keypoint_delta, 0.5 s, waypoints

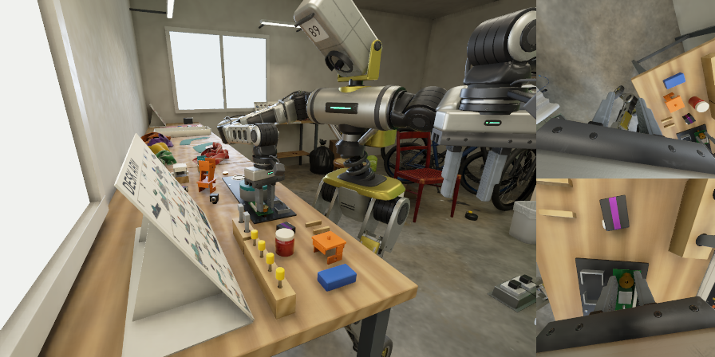R -11 308 665, 0 100 0, -77 0 -63, 29. L 309 143 360, 0 100 0, -95 0 31, 38. Base. Camera 352, 0 32 95, 100 1 0

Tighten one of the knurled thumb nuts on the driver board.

R500500501489500490512500507 L500500500 B500500500
